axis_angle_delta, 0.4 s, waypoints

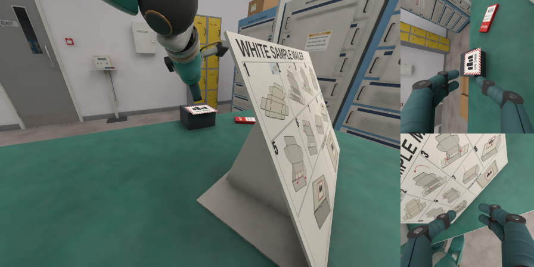R 388 -277 244, 24 20 -95, 4 -98 -20, 40, tips 0 -29 145, 12 29 147, -12 28 147. L 623 13 181, 84 -10 -53, -54 -22 -81, 30, tips 0 24 146, 12 -23 146, -12 -23 147. Base. Head 0 26. Camera 199 0 238, 90 0 -43, 0 -100 0

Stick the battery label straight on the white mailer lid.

right position: 0.0 0.0 0.0; rotation: 0.80 0.60 -0.03 0.1; gripper: 4.1; thumb: 0.0 0.0 0.0; index: 0.0 0.0 0.0; middle: 0.0 0.0 0.0
left position: 2.7 -2.1 -5.7; rotation: -0.45 0.75 0.48 0.2; gripper: 3.0; thumb: 0.0 0.0 0.0; index: 0.0 0.0 0.0; middle: 0.0 -0.1 0.1
base: 0.0 0.0 0.0
